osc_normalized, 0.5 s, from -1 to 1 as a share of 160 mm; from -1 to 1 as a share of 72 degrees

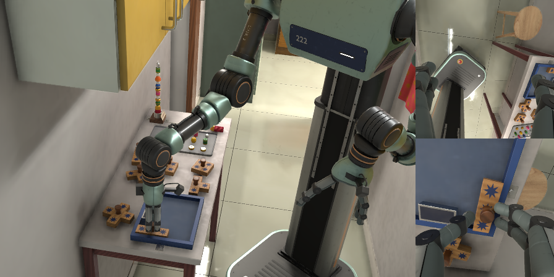R 546 -196 54, 3 1 -100, 63 78 2, 26, tips 0 -22 145, 12 21 146, -12 21 147. L 343 216 257, 15 -17 -97, 64 -73 22, 126, tips 0 75 145, 12 -74 147, -12 -74 147. Base. Camera 1161 544 961, -63 -56 -54, -70 72 6

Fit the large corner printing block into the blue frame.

[-0.143, -0.213, 0.230, -0.007, -0.003, 0.014, 0.59, 0.000, 0.000, 0.000, 0.000, 0.000, 0.000, 0.000, 0.000, 0.000, 0.000, 0.000, 0.000, 0.000, 0.000, 0.000, -1.00, 0.000, 0.000, 0.000, 0.000, 0.000, 0.000, 0.000, 0.000, 0.000, 0.000, 0.000, 0.000]
